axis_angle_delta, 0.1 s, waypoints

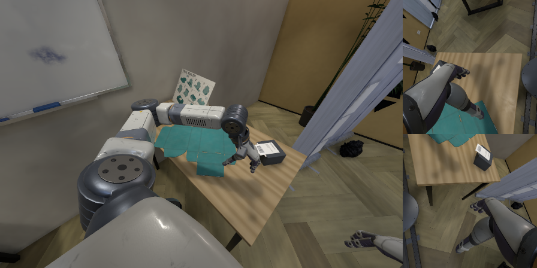R 420 -196 960, -18 -18 -97, 68 69 -26, 96, tips 15 -12 123, 21 106 124, 4 106 125, -13 107 122, -28 104 102. L 420 194 961, -18 18 -97, -68 68 26, 96, tips 15 12 123, 21 -106 124, 4 -106 125, -13 -107 122, -28 -104 102. Base. Head 49 42. Camera 104 62 1414, 49 56 -67, 75 -66 0

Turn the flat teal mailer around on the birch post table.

right position: 0.0 0.1 0.0; rotation: -0.96 0.20 0.17 0.1; thumb: 0.0 0.0 0.0; index: 0.0 0.0 0.0; ring: 0.0 0.0 0.0; little: 0.0 0.0 0.0
left position: 0.1 0.1 0.0; rotation: -0.95 0.29 0.07 0.1
base: -0.1 2.3 0.0
